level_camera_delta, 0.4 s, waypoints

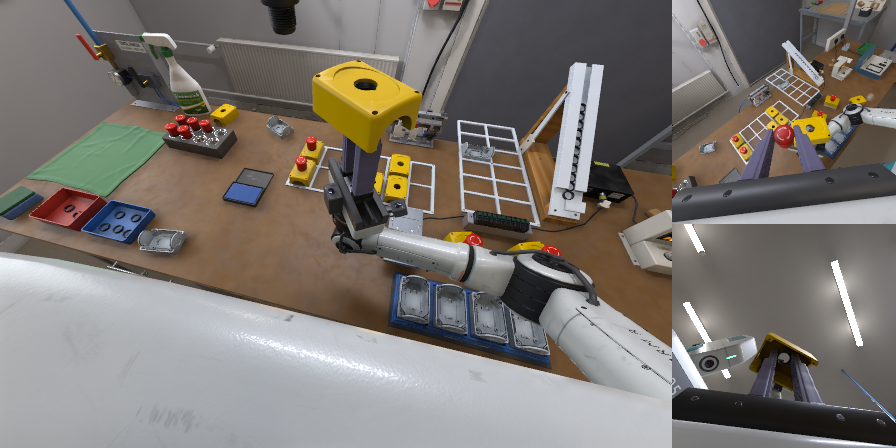R 29 120 221, 0 -100 0, -30 0 95, 25. L -46 21 244, 56 71 43, 61 0 -79, 35. Base. Head 13 57. Camera 547, 0 84 54, 100 0 0

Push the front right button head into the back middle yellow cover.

R500500500500500500490 L570517479501501499490 B500500500
